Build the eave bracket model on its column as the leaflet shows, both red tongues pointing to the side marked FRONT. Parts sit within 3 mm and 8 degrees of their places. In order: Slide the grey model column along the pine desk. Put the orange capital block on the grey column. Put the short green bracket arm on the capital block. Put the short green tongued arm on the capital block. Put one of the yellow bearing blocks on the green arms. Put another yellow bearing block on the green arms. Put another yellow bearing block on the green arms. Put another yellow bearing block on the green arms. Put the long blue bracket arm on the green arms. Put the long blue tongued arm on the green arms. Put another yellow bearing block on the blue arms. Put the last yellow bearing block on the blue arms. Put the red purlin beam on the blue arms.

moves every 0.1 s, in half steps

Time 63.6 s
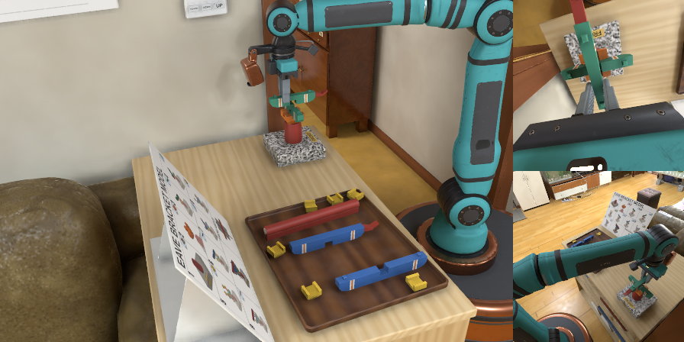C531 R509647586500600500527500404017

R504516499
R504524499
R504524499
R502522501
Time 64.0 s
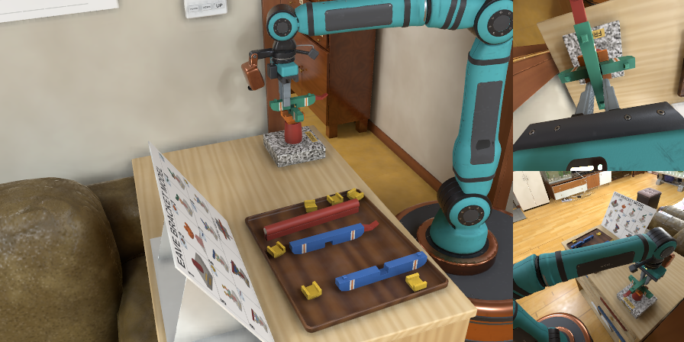C531 R509650585500600500528500404017

R502520501
R502516501
R502514499
R502510499
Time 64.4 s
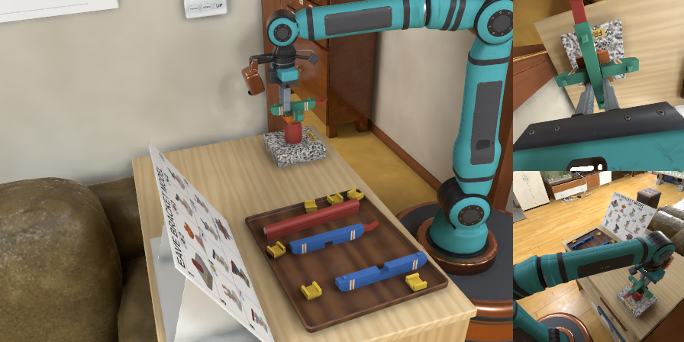C531 R509654586500600500528500404017

R502508499
R502506499
R502504499
hold
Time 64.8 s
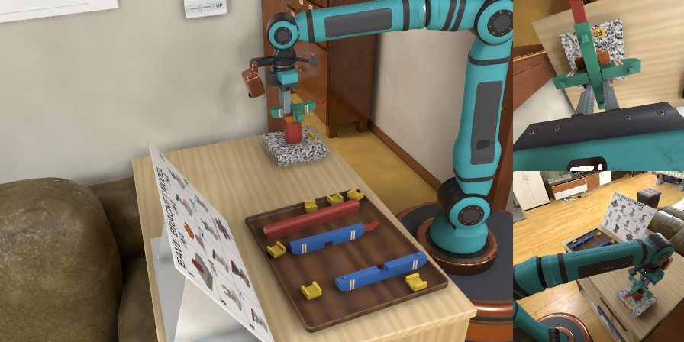C531 R509656585500600500528500404017

R502500501
hold
hold
hold
R502498499500500500527
